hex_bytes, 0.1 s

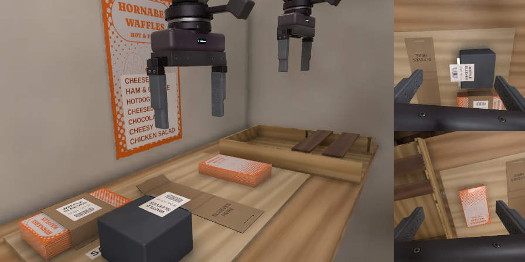R 250 1 704, 0 100 0, -71 0 -71, 110. L -9 69 414, 0 100 0, -71 0 -70, 110. Base. Camera 324, -1 23 97, 100 3 0

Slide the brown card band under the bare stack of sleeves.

8008008008008008000008008008008008008000008FF76C7E6
